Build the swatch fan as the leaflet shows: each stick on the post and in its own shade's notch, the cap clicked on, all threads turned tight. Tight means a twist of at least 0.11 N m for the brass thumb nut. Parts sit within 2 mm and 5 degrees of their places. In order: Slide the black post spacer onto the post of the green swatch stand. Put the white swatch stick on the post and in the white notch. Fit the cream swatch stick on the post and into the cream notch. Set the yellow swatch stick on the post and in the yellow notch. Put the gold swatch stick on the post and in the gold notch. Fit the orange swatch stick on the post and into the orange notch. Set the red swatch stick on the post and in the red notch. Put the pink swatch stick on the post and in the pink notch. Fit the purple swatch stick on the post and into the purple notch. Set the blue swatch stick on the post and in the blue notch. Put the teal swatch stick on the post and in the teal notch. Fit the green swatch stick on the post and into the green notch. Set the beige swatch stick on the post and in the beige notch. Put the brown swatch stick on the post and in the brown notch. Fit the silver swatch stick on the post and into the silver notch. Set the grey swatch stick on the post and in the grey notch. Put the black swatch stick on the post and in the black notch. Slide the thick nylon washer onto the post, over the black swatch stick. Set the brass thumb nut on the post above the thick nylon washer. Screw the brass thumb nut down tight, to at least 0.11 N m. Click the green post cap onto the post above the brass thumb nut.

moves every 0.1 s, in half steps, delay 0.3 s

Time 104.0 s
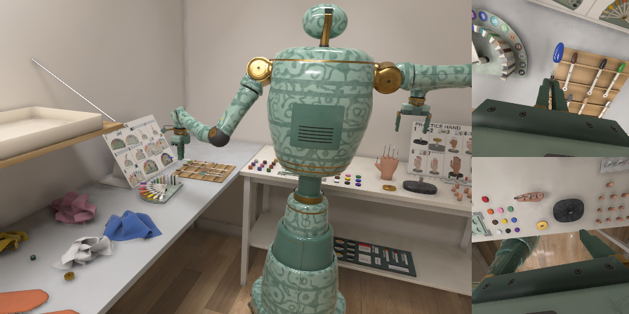C519 R706590627500600500597500476110e719518558 L432636632500600501532499595007e483588581

L460504408
L471506431500502500500
L482508458
L492508481
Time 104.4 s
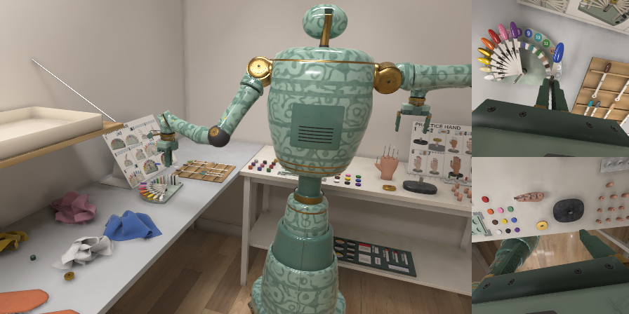C519 R706590627500600500597500476110e719518558 L421636608500600500534500594007e483584570

L496506494497500501500
L499502497
hold
hold
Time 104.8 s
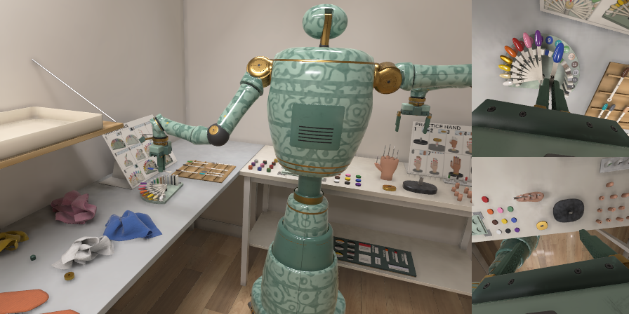C519 R706590627500600500597500476110e719518558 L418638600500600501535499594007e482583568

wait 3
L491500496
L480502491
L474502490
L476502491
